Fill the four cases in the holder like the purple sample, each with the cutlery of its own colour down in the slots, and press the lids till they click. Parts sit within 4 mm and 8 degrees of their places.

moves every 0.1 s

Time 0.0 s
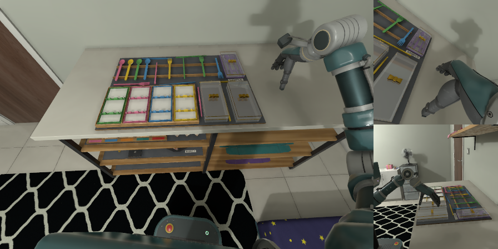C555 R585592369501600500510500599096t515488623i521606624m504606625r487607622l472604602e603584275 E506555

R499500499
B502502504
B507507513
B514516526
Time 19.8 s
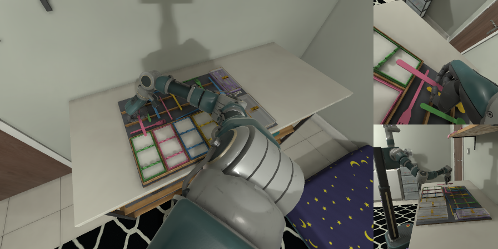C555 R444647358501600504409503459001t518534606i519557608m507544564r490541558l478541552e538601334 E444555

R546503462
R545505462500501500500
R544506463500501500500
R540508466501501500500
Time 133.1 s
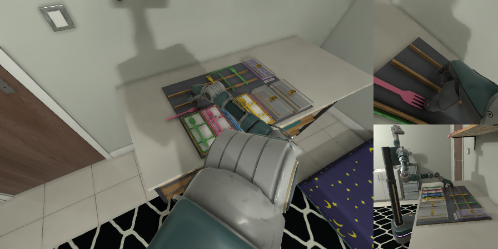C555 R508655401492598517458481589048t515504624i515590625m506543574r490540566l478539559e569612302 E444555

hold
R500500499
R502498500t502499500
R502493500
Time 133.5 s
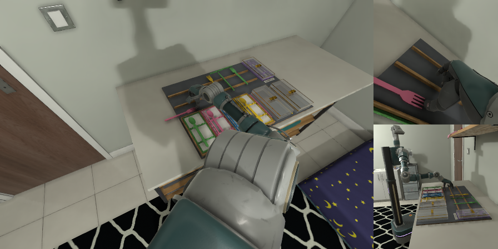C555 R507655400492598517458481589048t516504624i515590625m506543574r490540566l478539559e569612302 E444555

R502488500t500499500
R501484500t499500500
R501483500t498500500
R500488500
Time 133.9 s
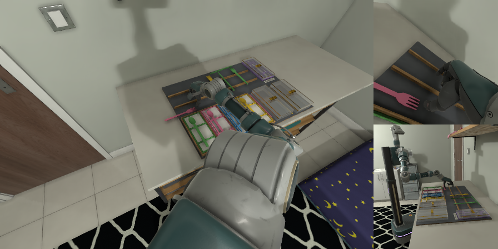C555 R508649400492598517458481589048t516503624i515590625m506543574r490540566l478539559e571610303 E444555

R500495499
hold
hold
R496500496t500501499i500497496
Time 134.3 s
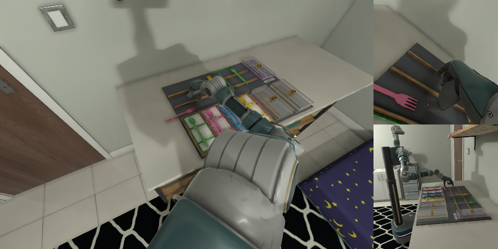C555 R508648400492598517458481589049t515503624i515590625m506543574r490540566l478539559e571610303 E444555

R493499493499500499500t501505494i500492487
R488500488498501499500t501511486i501489483
R485502485498502499500t500511484i501490487
R480505480497502499500t500510489i501490495
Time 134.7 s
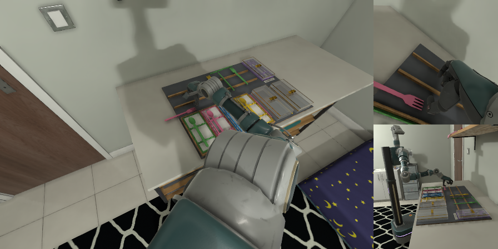C555 R504648396493599515459483590031t516514611i516577608m506543574r490540566l478539559e569612302 E444555

R477505478497502498500t501511495i501490499
R474507476496503498500t501510498i501488500
R474508475496503498500t501510499i500495500e488509501
R475508475496503499500i501495500e489508501
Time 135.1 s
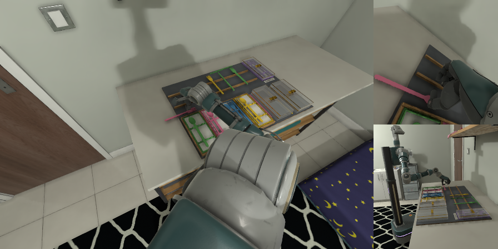C555 R495650387496599511462489592012t517527606i517565608m506543574r490540566l478539559e565616301 E444555

R478507478496502499500t501504500
R481507481497502499500t500495500
R484507484498502499500t500498499i501495498m500500498r500500497l501501498
R488507488498501499500t500502500i499500500m500501500r500499500l501500500
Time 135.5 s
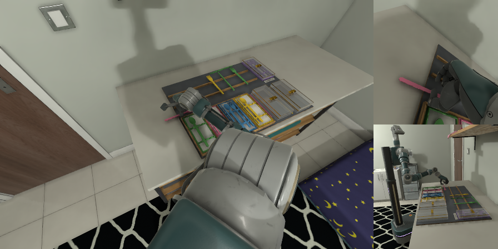C555 R488653380498600507465493593010t517527606i518562608m506543574r490540566l478539559e560620300 E444555

R492506491t500504500i499501500r500500501l500500501
R496504495499500500500t500500501i499501500
Rt500501499i500497499m500500499r500500499l500500499
R500500499t500501500i500500501m500500501r499500500l501500500
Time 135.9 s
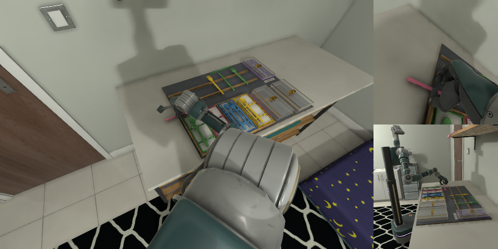C555 R485655377498600505465495594007t517530606i518561607m506544573r490540565l479539559e559621300 E444555

Rt500502499i500499500m500500501r500500499
R500500499500501500500t500501500i500501500r500500501l500500501
R502504499500508500500i500501500
R503508498500513500500t500500501
R503511498500511500500
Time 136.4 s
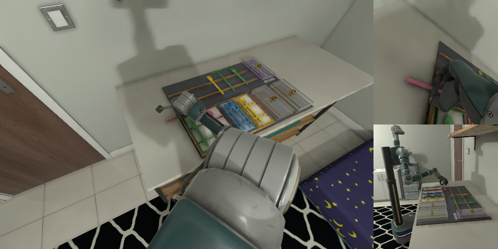C555 R485656377498600505472495596006t517532606i518562608m506544574r490540566l479539560e556623298 E444555

R502512499
R500512499
R500511499
R500509499
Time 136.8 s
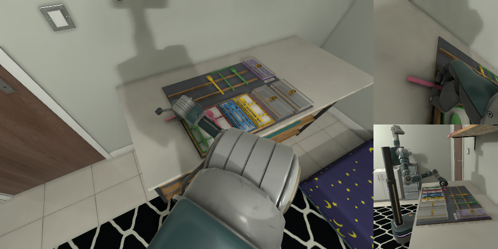C555 R486661377499600505478495598007t517532607i518563608m506544574r490540566l479539560e555625296 E444555

R500507499
hold
hold
R500502498t500503500i500497500
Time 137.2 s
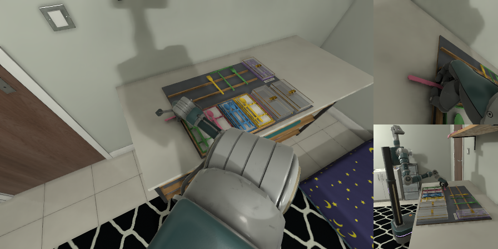C555 R486662377499600505478495597006t517532607i518562608m506544574r490540566l479539560e554625296 E444555

R500503498t500505500i500495500
hold
R500503498i500495500
Ri500495500
Rt500501500
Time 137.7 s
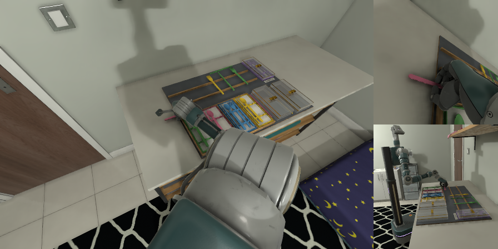C555 R486662377498600505478494597000t517536607i518559608m506544574r490540566l479539560e554625296 E444555

Rt500498500i500499500
R501503498500499499500t501499499i501498499m500500499r500500499l500500499
R501500498500494499500t501501498i501496498m500500497r500500497l501500497
R500497498500490500500t501503498
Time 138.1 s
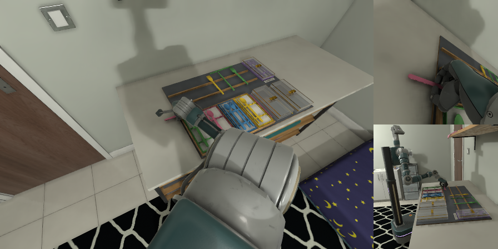C555 R486662377499600505475495597000t518536606i519557607m506544573r490540565l479539559e555624296 E444555

R500494499500489500500m500500497r500500497l501500497
R500493500500490500500t500502499m500500497r500500497
R500491500500492500500t499500500i500499500m500500497r500500497l500500498
R501489499500495500500m500500497r500501498l500501498
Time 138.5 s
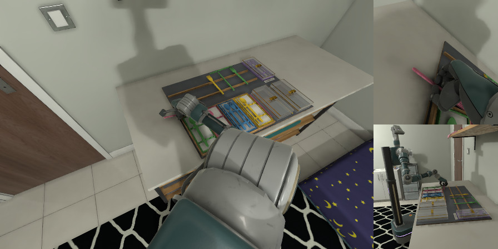C555 R486659377498600505462495592000t518537605i519556607m506544569r490540561l479539556e560620299 E444555

R500484499500497500500i500498499m500500499
R500482499t500501500l500501500
R500487499
hold
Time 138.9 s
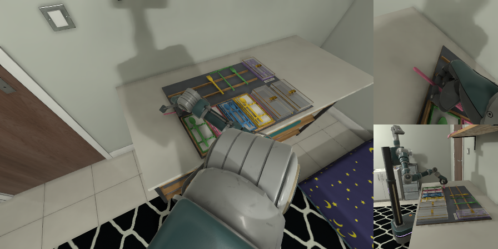C555 R486653377498600505460495591000t517536606i519556607m506544568r490541560l479540555e561618301 E444555

hold
R500500499
R500499499
R502493499501498500500
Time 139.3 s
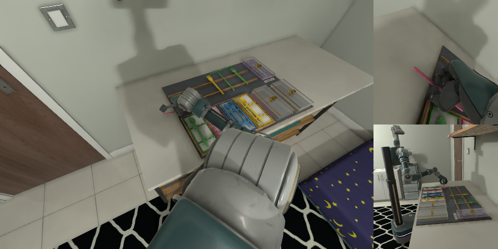C555 R486653377498600505460495591000t517536606i519556607m506544568r490541560l479540555e562618301 E444555

R506487498501496500500
R515486495501490500500
R522490493501484500500
R526493492501480500500
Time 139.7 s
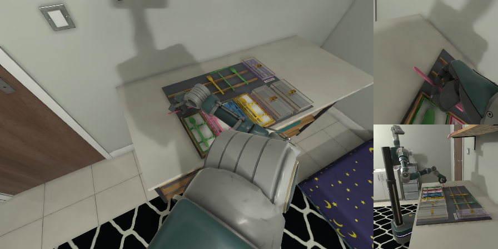C555 R491648376498600506448494585000t518536606i519556607m506544568r490541560l479540555e569613301 E444555

R526494492501480500500
R525496491501480500500
R525497491501481500500
R526498492501481500500
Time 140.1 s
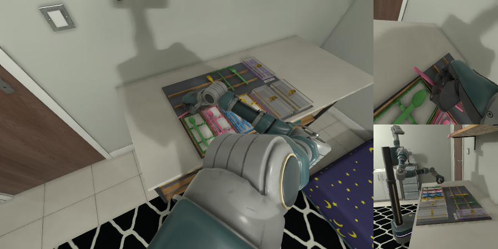C555 R501646372497600506426493567000t518536606i519556607m506544568r490541560l479540555e581602298 E444555

R526498492501480500500
R525498492502480500500
R524499492502480500500e510491490
R524500492501480500500e503502488
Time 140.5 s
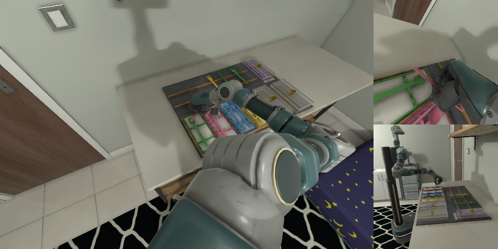C555 R512645369495600507409492541000t518536606i519556607m506544568r490541560l479540555e588594294 E444555

R524500491501480500500e501504490
R524500491501480501500e502500494
R524502491501480501500e503497497
R524502492501480500500
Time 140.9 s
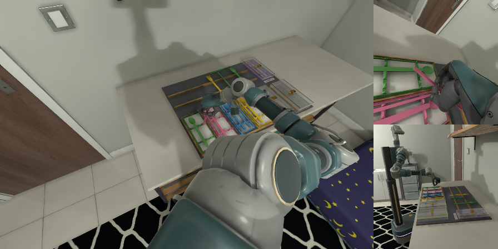C555 R521645366492599507402491518000t518536606i519556607m506544568r490541560l479540555e589595291 E444555

R524502492502480500500
R524502492501480500500
R525503491501480500500e496506502
R524504491501480500500e495507504
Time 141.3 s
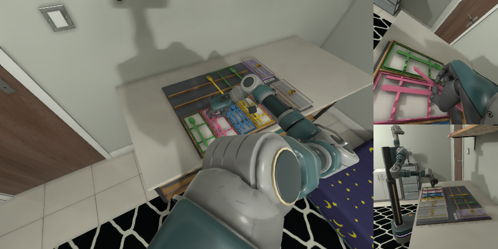C555 R533646363490599506401490486000t518536606i519556607m506544568r490541560l479540555e589595291 E444555

R524506491501480501500e497501506
R524507492501480501500
R524510492501481501500
R519513494500485500500
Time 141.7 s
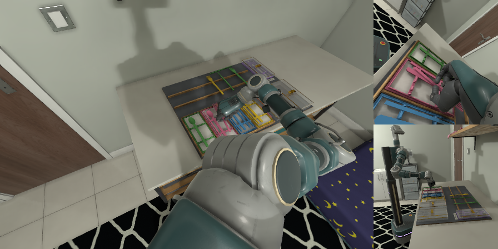C555 R541649360487599505408489463000t518536606i519556607m506544568r490541560l479540555e588595292 E444555

R512513495500489500500
R505509497
R501504498500498499500
hold
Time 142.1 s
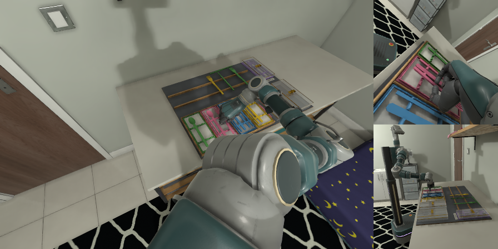C555 R545652359487599503412489454000t518536606i519556607m506544568r490541560l479540555e587595294 E444555

hold
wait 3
R498501500
hold
R499500500
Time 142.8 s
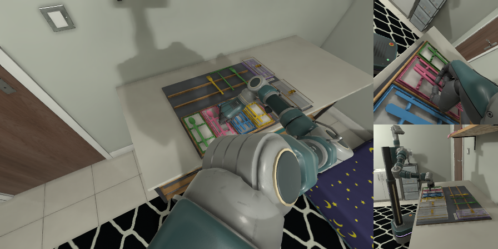C555 R545652359487599503412490454000t518536606i519556607m506544568r490541560l479540555e587595294 E444555

hold
hold
R497503501500499500500
R495506502500498500500
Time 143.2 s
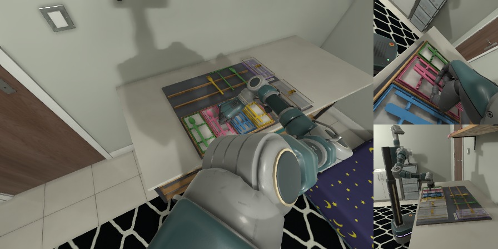C555 R545652359487599503412489454000t518536606i519556607m506544568r490541560l479540555e587595294 E444555

R495510502
R497512500500499500500
R499511499
R500508499
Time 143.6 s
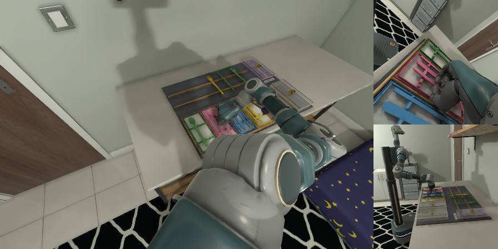C555 R543656360486599502413489452000t517536606i519556607m506544568r490541560l479540555e586596296 E444555

hold
R499502499
hold
hold
hold
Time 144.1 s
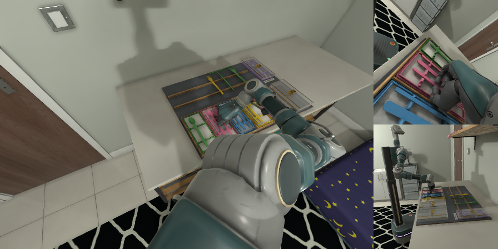C555 R543657360486599502413489452000t517536606i519556607m506544568r490541560l479540555e586597296 E444555

Rt500500501i500500501
Rt500499500i500501500
Rt500498500i500502500
Rt500497501i499503500
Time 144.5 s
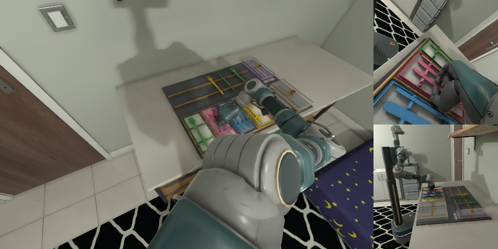C555 R544657360486599502413489452001t517535606i519557607m506544568r490541560l479540555e586597296 E444555

Rt500497500i499503500
Ri499504500m500500502r500500501l500500501
Rr500500502
Rt500499500
hold
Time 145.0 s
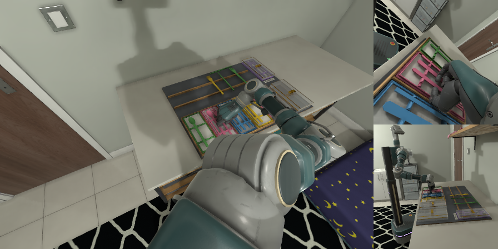C555 R543657360486599502413489452005t517532606i518562607m506544569r490541562l478540556e586597296 E444555

R499497499
R500492499
R500484500m500500502r500500501l500500501
R499476500r500500502l500500502
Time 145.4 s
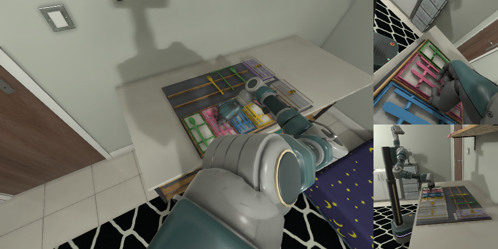C555 R544654360487599502413489452006t517532606i518562607m506544570r490541562l478540556e586596295 E444555

R498471500m500500502
R499471499m500500502r500500502e507487501
R500475499m500500502r500500502l500500501
R500480499m500500502
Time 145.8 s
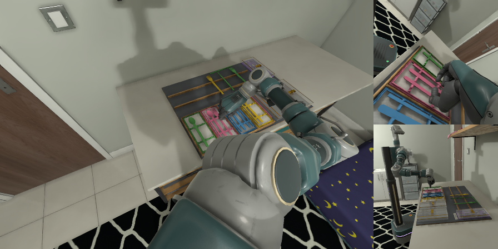C555 R544643360487599503413490452006t517532606i518562608m506543572r490541565l478540558e589592295 E444555

R499488500l500499501
R499495500m500500501l501499501
Rl501499501
hold
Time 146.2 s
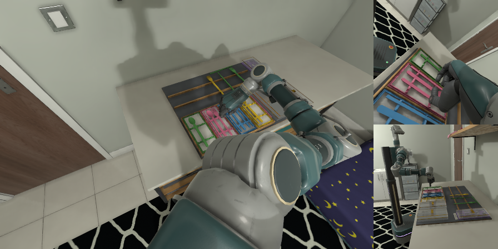C555 R544639360487599502413489452006t517532606i518562608m506543574r490541566l479539559e589591295 E444555

hold
R499503499e501501502
R499509499e501508502
R499518499e500516502
R499524500e499521502
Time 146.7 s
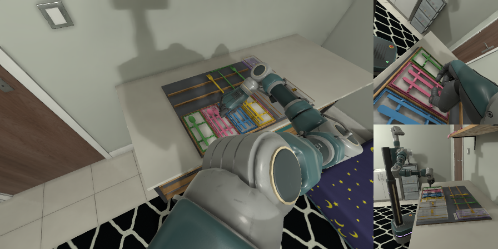C555 R544639360487599502413489452006t517532606i518562608m506543574r490541566l479539559e590591295 E444555

R499525500e499522502
R499520499e500521502
R499512499e500513501
Re500504502
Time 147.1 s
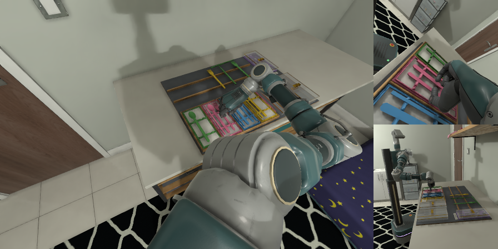C555 R544639360486599502413489452006t517532606i518562608m506543574r490541566l479539559e589591295 E444555

hold
hold
R499499505500507500500
R499496511500514500500
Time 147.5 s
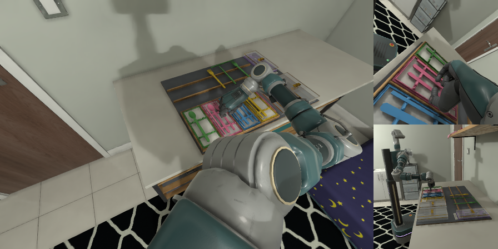C555 R543638360487599503411489455006t517532606i518562608m506543574r490541566l479539559e589591295 E444555

R499496515500518499500e495511497
R499498516500520499500e493515498
R498499517500521499500e494512498
R498499517499521499500
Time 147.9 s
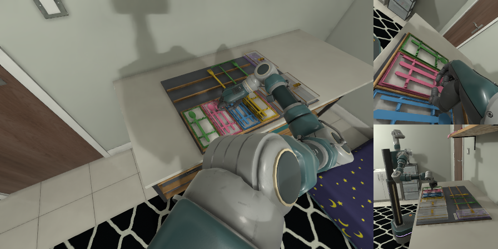C555 R544637366488599506403490477006t517532606i518562608m506543574r490541566l479539559e588596293 E444555

R499499517499521500500
R499500517500521500500
R499500517500521499500
R498500517500520499500
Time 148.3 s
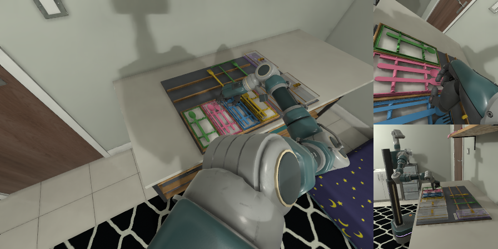C555 R543636375491599508401490510006t517532606i518562608m506543574r490541566l479539559e587598292 E444555

R499500517500520499500
R499501517500521500500
R499501516499521500500
R498501516499521499500
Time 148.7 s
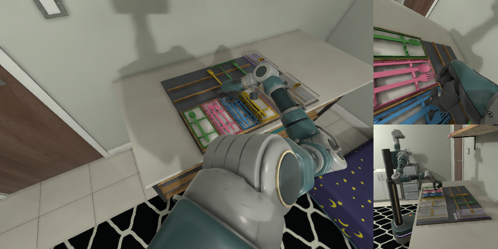C555 R543636382494599509408491538006t517532606i518562608m506543574r490541566l479539559e586599291 E444555

R498500517500521499500
R498500517500521500500e500497504
R499501517500520500500
R499501517500520499500
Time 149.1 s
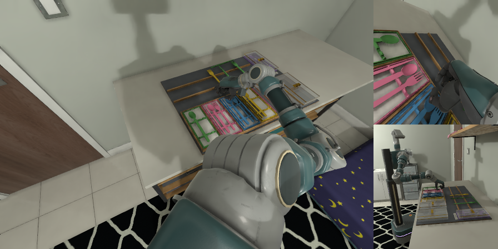C555 R543636389497599509423491563006t517532606i518562608m506543574r490541566l479539559e586599292 E444555

R499501517500521500500
R498501516499521500500
R498501516499521500500
R498501517500521500500
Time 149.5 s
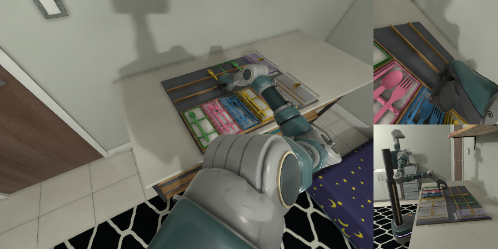C555 R543637396499600509444492583006t517532606i518562608m506543574r490541566l479539559e584599295 E444555

R498501517500521500500
R499502516499521500500
R499501516499521500500
R498501516500521500500
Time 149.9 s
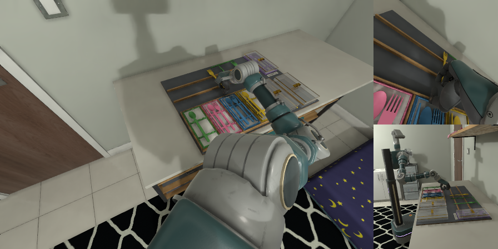C555 R543637403501600508471493595006t517532606i518562608m506543574r490541566l479539559e581601300 E444555

R498501516500521500500
R498502516500521500500
R498502517499521500500
R498502517499520500500
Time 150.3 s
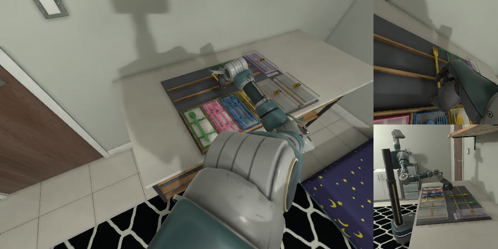C555 R542637410503600507500493600006t517532606i518562608m506543574r490541566l479539559e575603306 E444555

R498501516500520500500
R498501516500521500500
R498501516500521500500e483495524
R499502517500521500500e483493525
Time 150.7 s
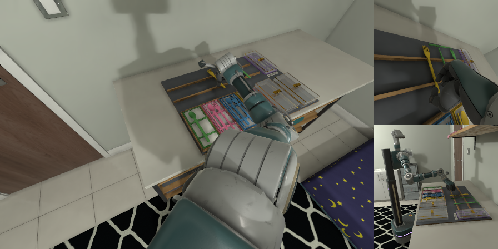C555 R542638417504600505529494596006t517532606i518562608m506543574r490541566l479539559e568603315 E444555

R499502516500521500500
R498502516500521500500
R498501516500520500500
R498502516500520500500
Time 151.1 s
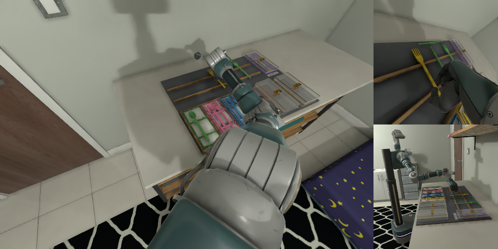C555 R542638424505600504556494583006t517532606i518562608m506543574r490541566l479539559e559601324 E444555

R498502516500520501500
R498502516500521501500
R498503516501521500500
R498504516501520500500
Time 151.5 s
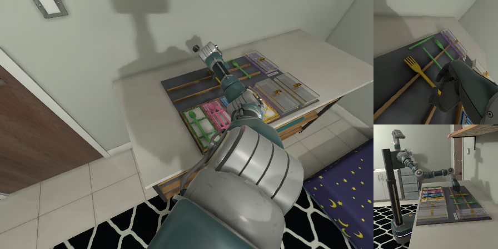C555 R541639431505600502577495563006t517532606i518562608m506543574r490541566l479539559e546598333 E444555

R498505515501519500500
R498505512500516500500
R498503506500510500500
hold
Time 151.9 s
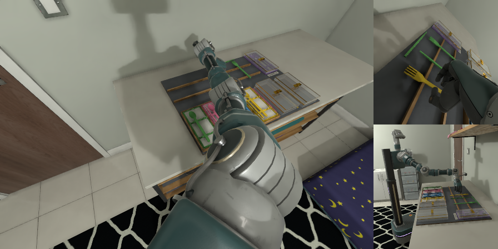C555 R541641436505600501589495544006t517532606i518562608m506543574r490541566l479539559e531591341 E444555

R501500498
hold
hold
hold
hold
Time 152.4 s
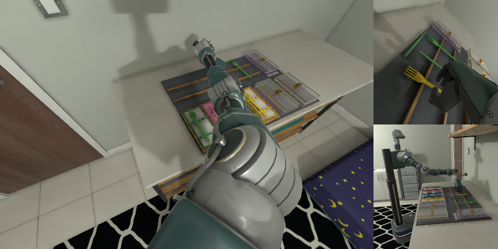C555 R541641437505600502590495544006t517532606i518562608m506543574r490541566l479539559e531591341 E444555

R500499497
R501499496
R501499496
hold
